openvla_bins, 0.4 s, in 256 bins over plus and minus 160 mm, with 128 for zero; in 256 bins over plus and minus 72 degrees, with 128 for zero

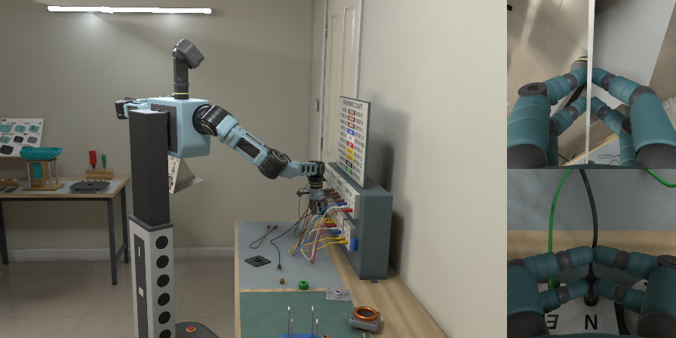R 287 212 2026, 7 98 21, -5 -20 98, 0, tips 19 -5 109, 19 7 109, -19 9 108, -19 -10 108. L -459 -165 2464, -21 98 5, 77 13 62, 0, tips 19 4 129, 19 -8 129, -19 -9 130, -19 3 129. Base. Camera 713, 1 -98 -21

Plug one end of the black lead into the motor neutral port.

135 127 128 128 128 128 0 128 128 128 128 128 128 128 128 128 128 128 128 128 128 128 128 128 128 0 128 128 128 128 128 128 128 128 128 128 128 128 128 128 128
